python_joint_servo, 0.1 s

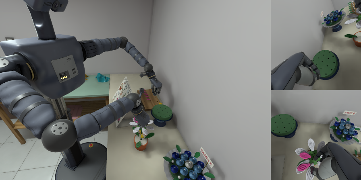R joints 69 11 -87 83 62 -67 76, 509 94 247, -41 26 -88, 91 11 -39, 10, tips 15 29 124, 15 64 125, 7 44 75, -10 40 66, -21 39 59. L joints 98 76 -126 96 89 -24 -1, 520 420 251, 0 0 -100, -94 34 0, 0, tips 15 -40 124, 17 -52 125, 6 -44 70, -10 -41 63, -21 -39 57. Torso joints 874. Base. Camera 664 -408 802, -30 79 -53, 92 38 5
right.servo_j([1.208, 0.198, -1.513, 1.449, 1.079, -1.177, 1.326])
right.gripper.move(0.010)
right.move_thumb(0.015, 0.029, 0.124)
right.move_index(0.015, 0.064, 0.125)
right.move_middle(0.007, 0.044, 0.075)
right.move_ring(-0.010, 0.040, 0.066)
right.move_little(-0.021, 0.039, 0.059)
left.servo_j([1.705, 1.333, -2.201, 1.679, 1.562, -0.428, -0.017])
left.gripper.move(0.000)
left.move_thumb(0.015, -0.040, 0.124)
left.move_index(0.017, -0.052, 0.125)
left.move_middle(0.006, -0.044, 0.070)
left.move_ring(-0.010, -0.041, 0.063)
left.move_little(-0.021, -0.039, 0.057)
torso.move(0.874)
base.move(0.000, 0.000, 0.000)

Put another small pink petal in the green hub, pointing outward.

right.servo_j([1.193, 0.192, -1.521, 1.445, 1.061, -1.167, 1.334])
right.move_thumb(0.015, 0.028, 0.124)
right.move_index(0.014, 0.064, 0.125)
right.move_ring(-0.010, 0.040, 0.065)
left.servo_j([1.705, 1.333, -2.201, 1.679, 1.563, -0.427, -0.019])
left.move_thumb(0.016, -0.043, 0.123)
left.move_index(0.018, -0.050, 0.125)
left.move_middle(0.006, -0.044, 0.071)
